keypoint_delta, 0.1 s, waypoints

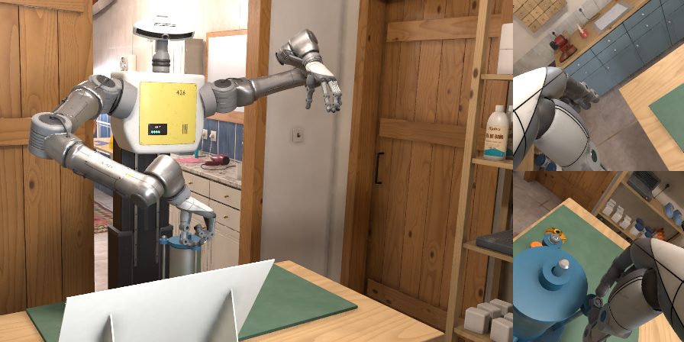R -145 443 1430, 0 100 0, 83 0 56, 7, tips 17 34 122, 19 68 124, 7 47 80, -11 43 71. L 202 73 1779, 0 100 0, -56 0 83, 104, tips 9 10 133, 25 -112 135, 7 -113 135, -11 -113 131. Base. Camera 626, 1 16 99, 100 -4 0

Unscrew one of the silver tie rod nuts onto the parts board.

R499500500507499504494499496t501505500i501493500m500500500r500500499 L499499501500501499500501499 B500500500
